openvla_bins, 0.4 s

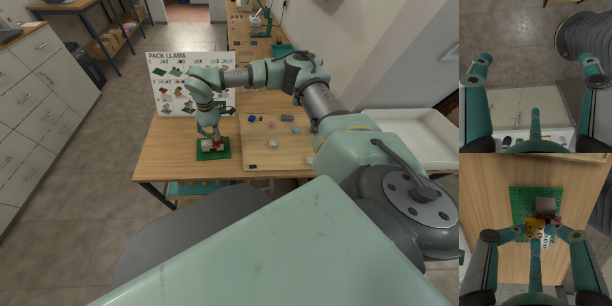R -72 -77 648, 6 54 84, -39 78 -48, 23, tips 0 -25 146, 20 12 146, -10 6 142. L -520 179 203, 0 56 83, 89 -38 25, 142, tips 0 82 147, 71 -41 147, -71 -41 147. Base. Head -27 56. Camera 1436, 0 -56 -83

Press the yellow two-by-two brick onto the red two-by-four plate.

129 131 133 128 128 128 15 128 128 128 128 128 128 128 128 128 128 128 128 128 128 128 255 128 128 128 128 128 128 128 128 128 128 128 128 128 128
